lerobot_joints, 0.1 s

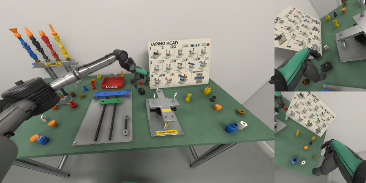R joints 85 92 -49 115 93 -78 14, 458 -379 217, -1 0 -100, 98 17 -1, 53, tips 15 0 124, 15 93 125, 6 44 74, -10 40 66, -22 39 60. L joints 87 39 -72 82 86 -63 -12, 615 99 60, -2 1 -100, -61 79 2, 50, tips 15 -14 124, 24 -79 126, 6 -80 125, -10 -40 66, -22 -39 59. Torso joints 202. Base. Head 12 31. Camera 165 19 404, 74 18 -65, 20 -98 -4
{"right_j1.pos": 84.8, "right_j2.pos": 92.2, "right_j3.pos": -48.9, "right_j4.pos": 115.0, "right_j5.pos": 92.7, "right_j6.pos": -77.5, "right_j7.pos": 14.5, "right_grip.pos": 56, "right_thumb_x.pos": 15.0, "right_thumb_y.pos": 0.3, "right_thumb_z.pos": 124.2, "right_index_x.pos": 14.7, "right_index_y.pos": 93.3, "right_index_z.pos": 125.4, "right_middle_x.pos": 6.0, "right_middle_y.pos": 43.9, "right_middle_z.pos": 73.8, "right_ring_x.pos": -10.1, "right_ring_y.pos": 40.0, "right_ring_z.pos": 66.1, "right_little_x.pos": -21.5, "right_little_y.pos": 38.7, "right_little_z.pos": 59.5, "left_j1.pos": 87.2, "left_j2.pos": 38.5, "left_j3.pos": -72.1, "left_j4.pos": 82.2, "left_j5.pos": 86.0, "left_j6.pos": -63.0, "left_j7.pos": -12.1, "left_grip.pos": 52, "left_thumb_x.pos": 14.8, "left_thumb_y.pos": -14.5, "left_thumb_z.pos": 124.1, "left_index_x.pos": 23.7, "left_index_y.pos": -79.1, "left_index_z.pos": 125.6, "left_middle_x.pos": 6.3, "left_middle_y.pos": -79.6, "left_middle_z.pos": 125.3, "left_ring_x.pos": -9.9, "left_ring_y.pos": -40.1, "left_ring_z.pos": 65.9, "left_little_x.pos": -21.7, "left_little_y.pos": -39.3, "left_little_z.pos": 59.3, "t1.pos": 202.4, "forward.pos": 0.0, "left.pos": 0.0, "turn_left.pos": 0.0, "pan.pos": 11.9, "tilt.pos": 30.9}

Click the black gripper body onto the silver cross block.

{"right_j1.pos": 84.8, "right_j2.pos": 92.1, "right_j3.pos": -48.9, "right_j4.pos": 115.0, "right_j5.pos": 92.6, "right_j6.pos": -77.6, "right_j7.pos": 14.5, "right_grip.pos": 55, "right_thumb_x.pos": 14.9, "right_thumb_y.pos": 0.3, "right_thumb_z.pos": 124.2, "right_index_x.pos": 14.5, "right_index_y.pos": 93.1, "right_index_z.pos": 125.4, "right_middle_x.pos": 6.0, "right_middle_y.pos": 43.9, "right_middle_z.pos": 73.9, "right_ring_x.pos": -10.2, "right_ring_y.pos": 40.0, "right_ring_z.pos": 65.9, "right_little_x.pos": -21.4, "right_little_y.pos": 39.2, "right_little_z.pos": 59.4, "left_j1.pos": 86.8, "left_j2.pos": 38.4, "left_j3.pos": -72.1, "left_j4.pos": 81.8, "left_j5.pos": 86.1, "left_j6.pos": -62.8, "left_j7.pos": -13.0, "left_grip.pos": 52, "left_thumb_x.pos": 14.9, "left_thumb_y.pos": -15.0, "left_thumb_z.pos": 124.1, "left_index_x.pos": 23.6, "left_index_y.pos": -79.5, "left_index_z.pos": 125.6, "left_middle_x.pos": 6.2, "left_middle_y.pos": -78.9, "left_middle_z.pos": 125.2, "left_ring_x.pos": -9.9, "left_ring_y.pos": -40.0, "left_ring_z.pos": 65.9, "left_little_x.pos": -21.5, "left_little_y.pos": -39.3, "left_little_z.pos": 58.6, "t1.pos": 202.4, "forward.pos": 0.0, "left.pos": 0.0, "turn_left.pos": 0.0, "pan.pos": 11.9, "tilt.pos": 30.9}
